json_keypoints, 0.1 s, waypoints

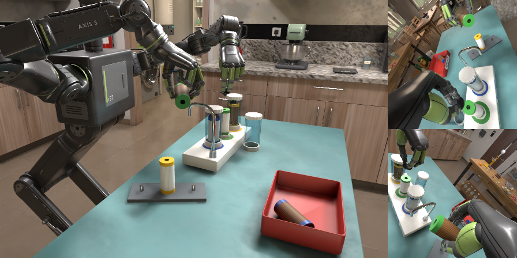R 441 -233 254, 0 10 -100, 93 37 3, 32, tips 16 21 125, 24 67 126, 6 68 125, -10 43 56, -22 42 51. L 504 29 219, -1 0 -100, -37 93 0, 6, tips 15 -33 124, 24 -55 126, 6 -53 125, -10 -43 56, -22 -42 51. Base. Camera 684 -932 432, -27 90 -35, 96 29 1
{"right": {"points": [441.7, -244.8, 373.2, 417.1, -242.6, 252.9, 465.1, -223.4, 254.6], "thumb": [15.7, 20.7, 124.6], "index": [23.7, 67.2, 125.7], "middle": [6.2, 67.7, 125.0], "ring": [-10.0, 42.7, 55.8], "little": [-21.8, 41.5, 50.6]}, "left": {"points": [505.3, 29.1, 339.3, 498.9, 40.8, 219.3, 508.5, 17.0, 219.2], "thumb": [15.3, -33.5, 124.0], "index": [24.0, -55.0, 125.8], "middle": [6.0, -53.3, 124.7], "ring": [-10.5, -42.9, 55.7], "little": [-21.9, -41.6, 51.1]}, "base": [0.0, 0.0, 0.000]}

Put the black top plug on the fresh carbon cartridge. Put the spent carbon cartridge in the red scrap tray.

{"right": {"points": [427.3, -267.5, 372.5, 409.0, -272.3, 252.5, 443.8, -258.1, 252.5], "thumb": [17.7, 38.0, 121.2], "index": [22.9, 58.0, 122.8], "middle": [5.9, 61.6, 122.1], "ring": [-10.1, 43.0, 55.7], "little": [-21.0, 40.6, 51.2]}, "left": {"points": [505.7, 29.4, 339.9, 500.5, 38.3, 219.9, 507.9, 19.7, 219.9], "thumb": [14.8, -47.5, 119.1], "index": [22.0, -46.9, 122.8], "middle": [5.7, -47.0, 121.6], "ring": [-10.3, -42.8, 55.6], "little": [-21.4, -41.6, 51.1]}, "base": [0.0, -0.2, 0.000]}
